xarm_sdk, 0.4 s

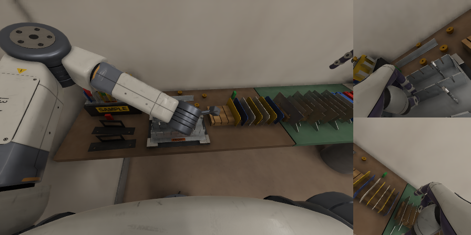R 378 -499 299, 0 0 -100, 100 0 0, 72, tips 15 -12 123, 15 105 124, 6 44 74, -10 40 66, -21 38 61. L 434 -29 61, 11 2 -99, -98 -17 -11, 0, tips 15 -39 124, 16 -54 126, 7 -45 63, -10 -42 56, -22 -42 51. Base. Head -4 52. Camera 125 -5 477, 62 -4 -78, -7 -100 0
right.set_servo_cartesian([377.6, -499.2, 298.8, -179.9, 0.1, 90.0])
right.set_gripper_position(637)
right.move_thumb(15.1, -12.3, 123.0)
right.move_index(15.1, 105.4, 123.7)
right.move_middle(5.8, 43.8, 74.1)
right.move_ring(-9.8, 40.0, 66.0)
right.move_little(-21.1, 38.1, 61.1)
left.set_servo_cartesian([433.5, -28.8, 61.1, -173.8, -0.1, -80.1])
left.set_gripper_position(0)
left.move_thumb(15.0, -38.5, 123.9)
left.move_index(16.4, -53.8, 125.9)
left.move_middle(6.7, -45.3, 62.8)
left.move_ring(-10.0, -42.4, 56.2)
left.move_little(-21.7, -41.5, 51.4)
base.move(0.0, 0.0, 0.0)
head.move(-3.7, 51.5)

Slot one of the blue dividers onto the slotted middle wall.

right.set_servo_cartesian([377.6, -499.1, 298.9, -180.0, 0.1, 90.0])
right.set_gripper_position(480)
right.move_thumb(15.1, -1.3, 125.0)
right.move_index(15.1, 88.4, 125.7)
right.move_middle(5.9, 43.8, 74.0)
right.move_ring(-9.8, 40.0, 65.8)
right.move_little(-21.2, 39.1, 60.3)
left.set_servo_cartesian([433.6, -28.2, 69.7, -173.8, -0.2, -80.1])
left.set_gripper_position(46)
left.move_thumb(15.1, -32.8, 124.7)
left.move_index(15.1, -62.4, 125.3)
left.move_middle(6.8, -43.1, 69.2)
left.move_ring(-9.9, -40.9, 62.2)
left.move_little(-21.3, -39.5, 55.5)
